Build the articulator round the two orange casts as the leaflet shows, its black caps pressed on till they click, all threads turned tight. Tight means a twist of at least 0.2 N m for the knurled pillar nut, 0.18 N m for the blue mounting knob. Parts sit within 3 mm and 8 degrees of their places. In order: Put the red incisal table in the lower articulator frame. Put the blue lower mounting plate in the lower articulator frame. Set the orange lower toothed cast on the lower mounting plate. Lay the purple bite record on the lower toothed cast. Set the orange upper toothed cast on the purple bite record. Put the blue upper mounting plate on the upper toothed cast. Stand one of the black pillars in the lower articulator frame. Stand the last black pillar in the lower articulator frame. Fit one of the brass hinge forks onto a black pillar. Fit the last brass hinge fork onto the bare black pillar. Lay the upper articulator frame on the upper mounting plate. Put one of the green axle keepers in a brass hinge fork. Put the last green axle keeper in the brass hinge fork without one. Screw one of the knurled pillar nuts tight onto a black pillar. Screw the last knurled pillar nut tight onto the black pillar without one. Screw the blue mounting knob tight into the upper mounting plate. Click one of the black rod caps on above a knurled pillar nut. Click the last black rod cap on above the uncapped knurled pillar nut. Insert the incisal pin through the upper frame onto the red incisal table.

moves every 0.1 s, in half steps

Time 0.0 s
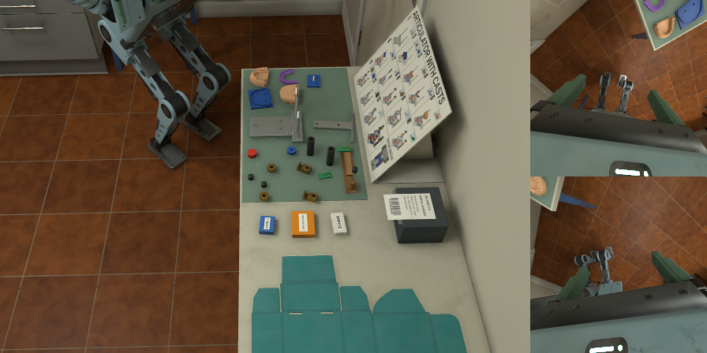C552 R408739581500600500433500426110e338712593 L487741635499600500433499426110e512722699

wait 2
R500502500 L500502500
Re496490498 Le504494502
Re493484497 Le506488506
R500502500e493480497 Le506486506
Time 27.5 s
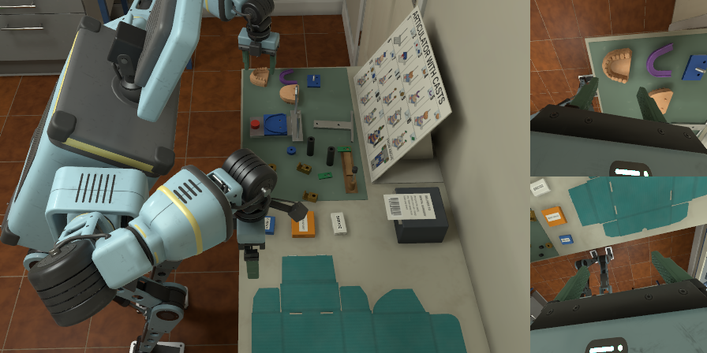C552 R491739391500600500504500400110e430686344 L490793581500600499597499474069e419737616

L492512531503476501500
L497508514
L499502503500498500500
hold
hold
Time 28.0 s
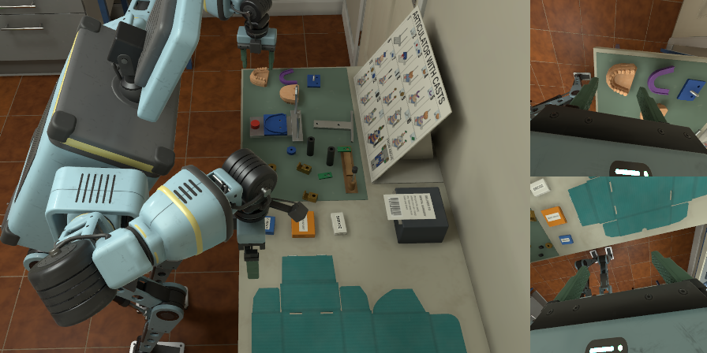C552 R491739391500600500504500400110e430686344 L488795587500600500599500490069e417738616

L502512499
L502524499
L502536499
L503542501
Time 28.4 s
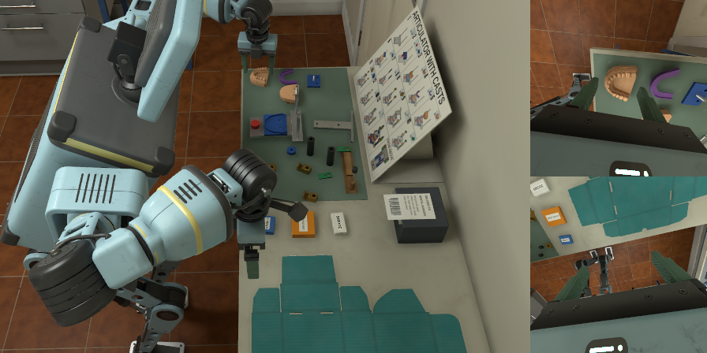C552 R491739391500600500504500400110e430686344 L489801587500600500599500490069e417739616

L502536499
L502526499500500500482
L500514500
hold
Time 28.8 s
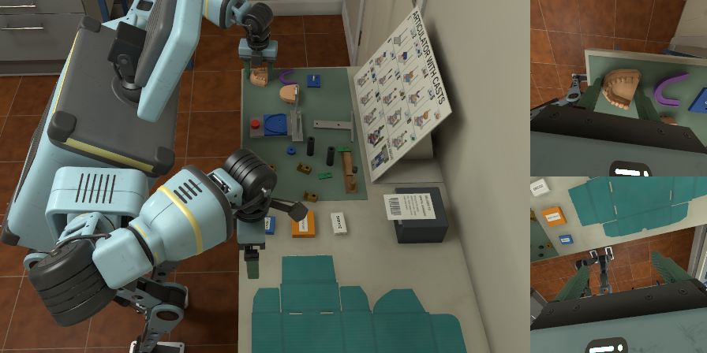C552 R491739391500600500504500400110e430686344 L489805587500600500599500490056e418739616

hold
hold
L500500500500500500492
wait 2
L499484498
L500466493
L508456471500498500500
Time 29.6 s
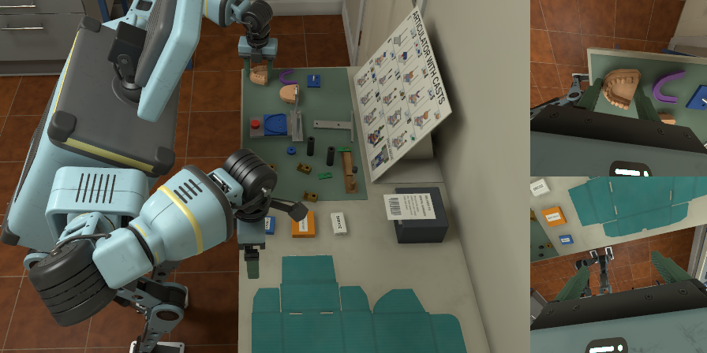C552 R491739391500600500504500400110e430686344 L489802586500600500599500490056e418739616

L515456445500496500500
L520466416500494500500e560468490
L525478397500494500500e578460481
L526490389500492500500e592458473
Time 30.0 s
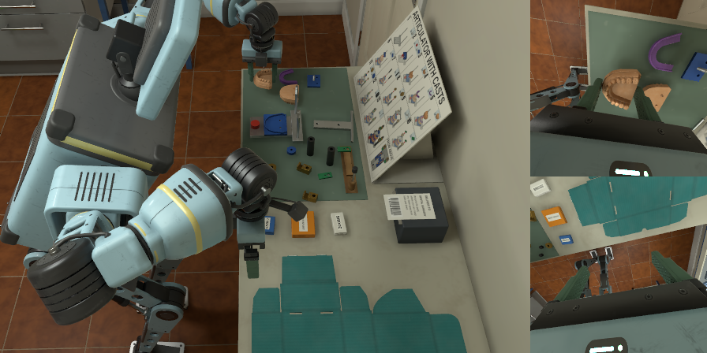C552 R491739391501600500504500400110e430685344 L493794569500600500600500493056e431733614

L526496389500492500490e598466464
L526496389500492500500e598470457
L525502390499492498500e595472449
L522506403499494498500
